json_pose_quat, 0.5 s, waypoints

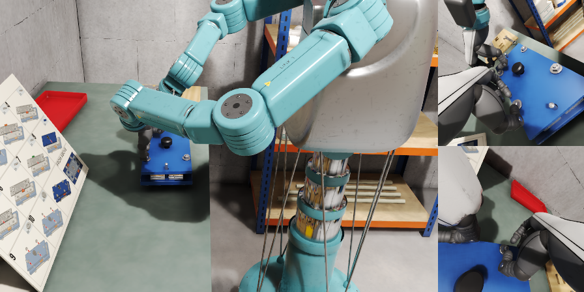R 514 46 66, 0 0 -100, 94 -33 0, 10, tips 18 29 106, 18 64 108, 6 43 74. L 491 171 67, 0 0 -100, -16 99 0, 10, tips 18 -29 106, 18 -65 108, 7 -43 74. Base. Camera 233 1105 635, 7 -87 -49, -99 -11 5
{"right": {"position": [0.514, 0.046, 0.066], "rotation": [0.001, -0.816, -0.578, 0.000], "gripper": 0.010, "thumb": [0.018, 0.029, 0.106], "index": [0.018, 0.064, 0.108], "middle": [0.006, 0.043, 0.074]}, "left": {"position": [0.491, 0.171, 0.067], "rotation": [0.000, 0.079, -0.997, 0.001], "gripper": 0.010, "thumb": [0.018, -0.029, 0.106], "index": [0.018, -0.065, 0.108], "middle": [0.007, -0.043, 0.074]}, "base": [0.000, 0.000, 0.000]}

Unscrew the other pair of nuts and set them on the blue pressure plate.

{"right": {"position": [0.513, 0.048, 0.059], "rotation": [0.000, -0.836, -0.549, -0.001], "gripper": 0.002, "thumb": [0.018, 0.034, 0.106], "index": [0.019, 0.059, 0.108], "middle": [0.006, 0.044, 0.075]}, "left": {"position": [0.492, 0.172, 0.059], "rotation": [-0.001, 0.047, -0.999, -0.001], "gripper": 0.003, "thumb": [0.018, -0.033, 0.106], "index": [0.019, -0.060, 0.108]}}
